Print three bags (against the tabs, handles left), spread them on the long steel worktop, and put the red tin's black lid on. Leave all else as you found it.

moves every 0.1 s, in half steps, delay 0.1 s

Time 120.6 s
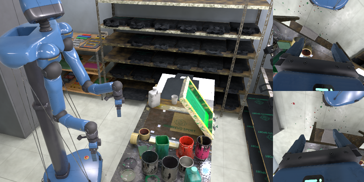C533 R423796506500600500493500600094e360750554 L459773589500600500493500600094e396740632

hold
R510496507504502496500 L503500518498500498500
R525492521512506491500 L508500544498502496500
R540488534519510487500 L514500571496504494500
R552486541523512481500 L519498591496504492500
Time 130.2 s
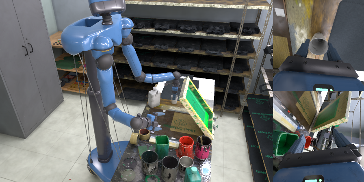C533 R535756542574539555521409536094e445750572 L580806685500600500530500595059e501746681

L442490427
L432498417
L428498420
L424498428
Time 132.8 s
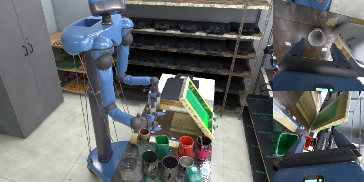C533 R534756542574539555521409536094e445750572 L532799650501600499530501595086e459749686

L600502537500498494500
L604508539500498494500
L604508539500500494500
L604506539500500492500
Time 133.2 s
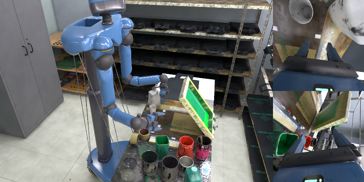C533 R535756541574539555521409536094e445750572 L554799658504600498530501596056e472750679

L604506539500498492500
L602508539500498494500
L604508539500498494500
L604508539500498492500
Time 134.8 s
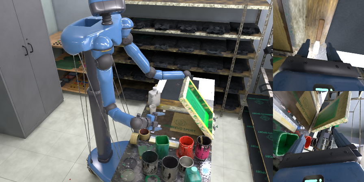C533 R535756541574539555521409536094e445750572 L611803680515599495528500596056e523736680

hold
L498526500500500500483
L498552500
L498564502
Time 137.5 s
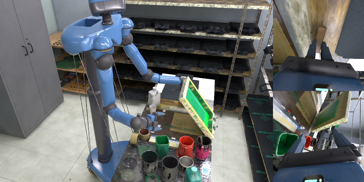C533 R535756542574539555521409536094e445750572 L601817672514599492549500587020e515740678

L446500457500536502500
L446498457500536502500
L446498457500536500500
L446500459500536500500
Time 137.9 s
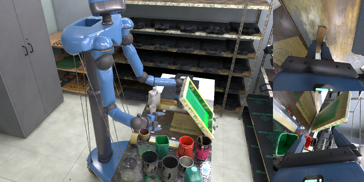C533 R535756542574539555521409536094e445750572 L589817662511599489572500569020e504745676

L446500457498538500500
L446500457498538500500
L446500459500536500500
L446498459500536500500
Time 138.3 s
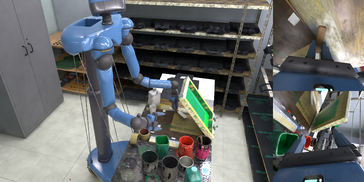C533 R535756541574539555521409536094e445750572 L577817653508599486589500546020e494748675

L446498459500536502500
L444500459500536502500
L444500461500536500500
L442498463498536500500
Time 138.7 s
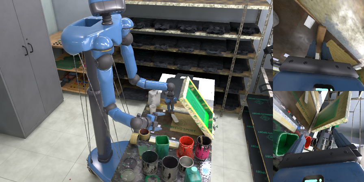C533 R535756541574539555521409536094e445750572 L565816644503599485598500519020e487749675

L440498465498536500500
L440500469500536500500
L438500471500538500500
L436500471500538502500
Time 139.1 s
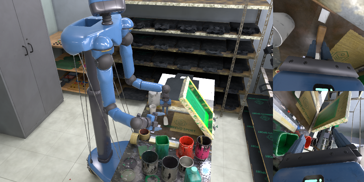C533 R535756542574539555521409536094e445750572 L551816636499599485600499491020e479750676

L437500473500536502500
L435500475498536500500
L435500477498536500500
L443506479500532500500
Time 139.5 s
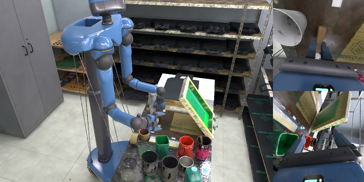C533 R535756541574539555521409536094e445750572 L537816630495599486593500463020e472750679

L455514482500524502500
L475522489500514502500
L492524496500504500518
L500514500
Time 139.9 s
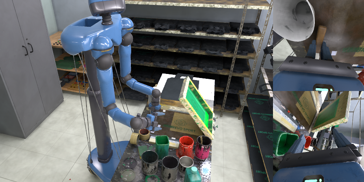C533 R535756542574539555521409536094e445750572 L527819626492599487584500446020e470750682

hold
hold
L500500500
hold
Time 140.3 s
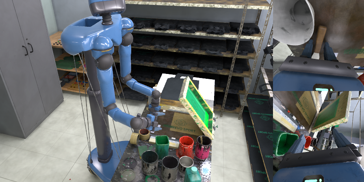C533 R535756542574539555521409536094e445750572 L527821626492599487584500446038e470750682

hold
hold
hold
L500472500
L500444498500500500535
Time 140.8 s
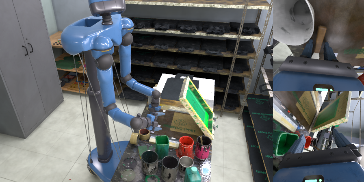C533 R535756541574539555521409536094e445750572 L527821626492599487584500446038e470750682

L499430490500490500500
L499432480500480502500
L498456470500472502500
L498482464502468500500
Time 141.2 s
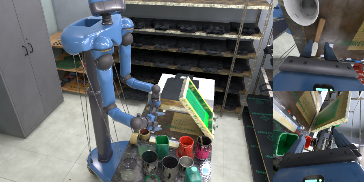C533 R535756542574539555521409536094e445750572 L527806623493599486590500455047e469750682

L498492462502466500500
L498492462500464502500
L498492462500464502500
L498494462502464500500
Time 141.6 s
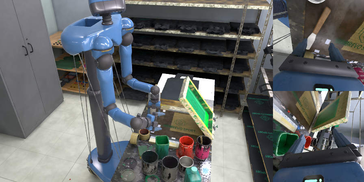C533 R535756541574539555521409536094e445750572 L527804615496599486598501481073e472750680

L500492462502464500500
L500492464500464502500
L498492464500464502500
L498492464502464500500
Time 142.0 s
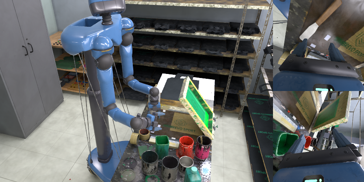C533 R535756541574539555521409536094e445750572 L527803606500599487600502509073e476750676

L498494464502466500500
L498492462500466500500
L498492462500464500500
L498492464500464502500
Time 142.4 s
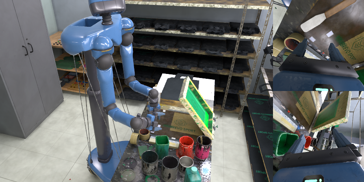C533 R535756542574539555521409536094e445750572 L526801598503599488593501536073e479750671

L498492464500464502500
L498494464502464500500
L498492464502464500500
L498492464500464502500
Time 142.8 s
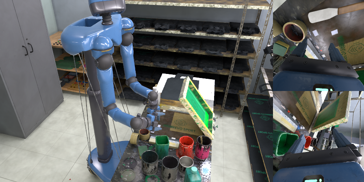C533 R535756542574539555521409536094e445750572 L526800590506599491580501560073e482749665

L498492464500466502500
L498492464502466500500
L498492464502464500500
L498492464502464500500
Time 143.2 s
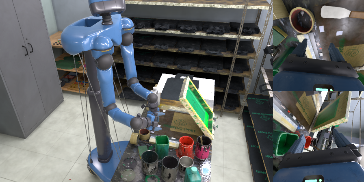C533 R535756542574539555521409536094e445750572 L525798582507600494560501580073e485747657

L498492464500464500500
L498492464500466502500
L496494470500472502500
L497496480500480500500
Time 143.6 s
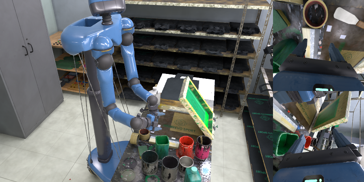C533 R535756541574539555521409536094e445750572 L525796574508600497537500593073e487744649

L499498490500490500500
L500498498500496500500
L500498500
hold
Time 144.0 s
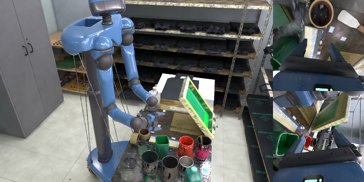C533 R535756541574539555521409536094e445750572 L525796572508600498530500595073e488743646

hold
L491522488502502504500
L483548475502502508500
L478564465503502510500
L478570465503504510500
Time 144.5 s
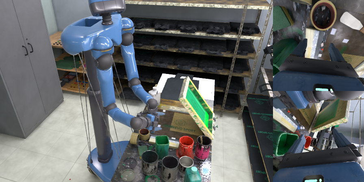C533 R535756542574539555521409536094e445750572 L523802569505600499531500595073e489742643

L485560479502504508500
L494546492
L498536498498502500500
L498530500
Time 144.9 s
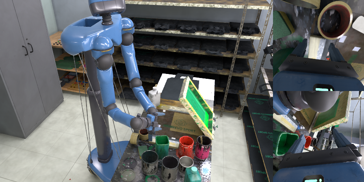C533 R535757541574539555521409536094e445750572 L520815564500600501533499594073e491738636

L500518502500502500500
hold
L500500500
L500500500500500500460
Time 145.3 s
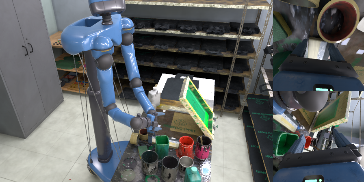C533 R535756542574539555521409536094e445750572 L520819564500600500534500594073e491737635

L500500500500500500460
L500500500500500500460
hold
L500498500500500500460
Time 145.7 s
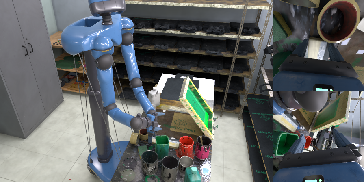C533 R535756542574539555521409536094e445750572 L520819564500600500534500594064e491737634

L500498502500500500490
L500498502500500500490
L500498500500500500490
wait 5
R500500500500500500460 L500470504
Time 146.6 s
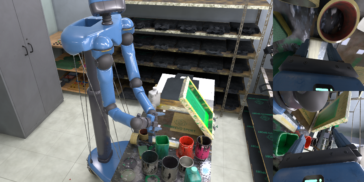C533 R535756541574539555521409536094e445750572 L520819564500600500534500594061e491737635

R500500500500500500460 L505442514498502498500
R500498502500500500460 L514436537492508496500
R498500506 L521442565488516495500
R501510528500492500463 L526456585484522493500
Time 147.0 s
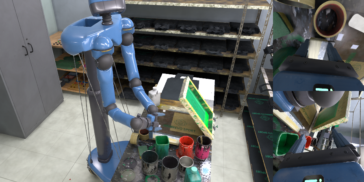C533 R535757541574539555521409536083e445750572 L521810568500600497537502593061e489741642

R507522554500484500500 L529468595482524491500
R510532576500480500500 L531472597482524491500
R511540590500476500500 L531472593480524491500
R511542594500472500500 L531474593480524491500
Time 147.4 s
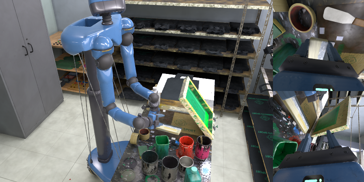C533 R536761552568539562517409538054e443750574 L527801588504598483553512584061e482749665

R511542594500472500500 L529474593482524491500
R511544594500472500500 L529474593482524491500
R511544592500472500500 L529474589482524493500
R511542592500474500500 L524478575486520493500
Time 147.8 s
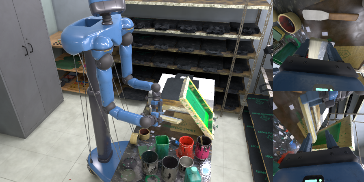C533 R539771573553539575509409541046e443750575 L534796608504594467569521569061e472750680

R513542591500474500500 L517482555490514495500
R512540587500474500500 L509490528494508496500
R514538581500478500500
R514534573500486500500
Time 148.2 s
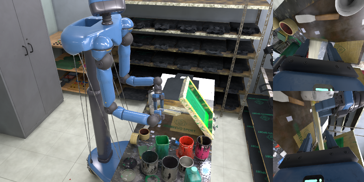C533 R542780594537539585500409542046e446750574 L538792621503591458577524559061e466750683

R515528563500492500500
R515524555
R517520549
R516518543498500498500 L500498502498500498500
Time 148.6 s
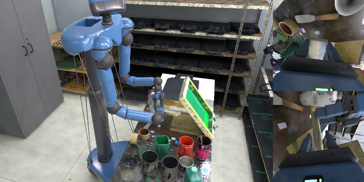C533 R545787609530539587497409541046e450750574 L538792621503591459577524559061e466750682

R512516535
R507508520500500500500 L500498500
R502502506
hold
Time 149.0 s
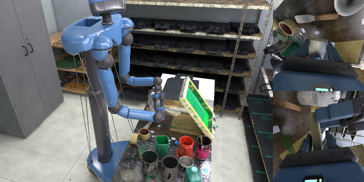C533 R548791616530539587496409542046e453750574 L538792621503591458577524559061e466750683

R500498500500500500460
R500498500500500500460
R500500500500500500460
hold
hold
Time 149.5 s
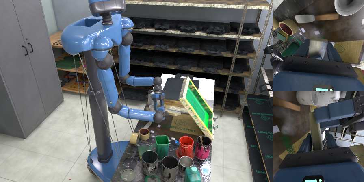C533 R548791616530539587497409542040e453750574 L538792621503591458577524559061e466750683

R498498500500500500467
hold
hold
R500498500
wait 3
